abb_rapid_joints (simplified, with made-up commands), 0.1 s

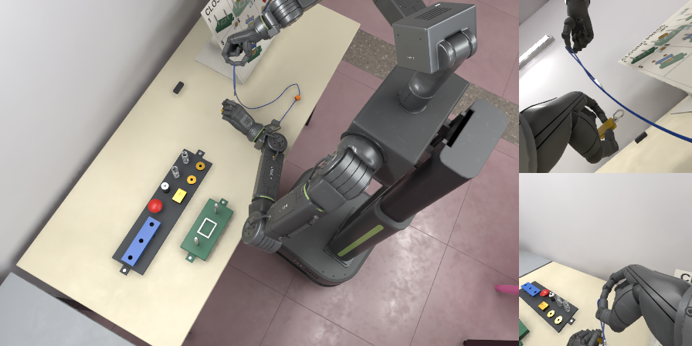R joints 92 30 -89 108 71 -40 83, 490 92 275, -22 63 -74, 94 33 0, 0, tips 15 33 91, 18 42 92, 6 38 53, -8 36 47, -18 35 43. L joints 16 38 -65 110 -73 -67 102, 496 123 73, 88 3 -47, -47 -2 -88, 5, tips 16 -26 90, 16 -50 92, 6 -38 53, -8 -36 47, -18 -35 43. Torso joints 723. Base. Camera 80 643 1292, 15 -32 -94, -79 -60 8
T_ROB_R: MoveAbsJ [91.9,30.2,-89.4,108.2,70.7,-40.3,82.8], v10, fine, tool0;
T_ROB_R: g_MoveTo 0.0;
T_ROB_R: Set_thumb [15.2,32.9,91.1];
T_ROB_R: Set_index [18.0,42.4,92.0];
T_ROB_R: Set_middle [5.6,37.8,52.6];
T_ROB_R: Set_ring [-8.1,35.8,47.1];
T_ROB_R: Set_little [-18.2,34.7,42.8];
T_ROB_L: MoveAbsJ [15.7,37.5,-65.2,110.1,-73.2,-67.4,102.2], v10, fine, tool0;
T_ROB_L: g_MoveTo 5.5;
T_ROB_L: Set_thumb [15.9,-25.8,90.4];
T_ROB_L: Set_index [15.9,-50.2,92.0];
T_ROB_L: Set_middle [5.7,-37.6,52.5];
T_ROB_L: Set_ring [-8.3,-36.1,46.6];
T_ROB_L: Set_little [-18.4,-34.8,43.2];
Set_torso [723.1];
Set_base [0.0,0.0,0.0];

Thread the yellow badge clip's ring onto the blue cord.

T_ROB_R: MoveAbsJ [90.6,30.3,-89.8,108.3,69.0,-39.6,83.2], v60, fine, tool0;
T_ROB_R: g_MoveTo 0.1;
T_ROB_R: Set_thumb [15.3,40.7,86.0];
T_ROB_R: Set_index [16.9,35.0,86.8];
T_ROB_R: Set_middle [5.6,37.8,52.5];
T_ROB_R: Set_ring [-8.2,35.2,47.6];
T_ROB_R: Set_little [-17.9,34.7,42.7];
T_ROB_L: MoveAbsJ [15.4,37.2,-65.4,110.4,-73.4,-67.7,101.7], v30, fine, tool0;
T_ROB_L: g_MoveTo 0.0;
T_ROB_L: Set_thumb [15.9,-30.8,89.1];
T_ROB_L: Set_index [16.4,-44.6,89.0];
T_ROB_L: Set_middle [5.7,-37.7,52.4];
T_ROB_L: Set_ring [-8.4,-35.8,46.6];
T_ROB_L: Set_little [-17.9,-34.4,43.6];
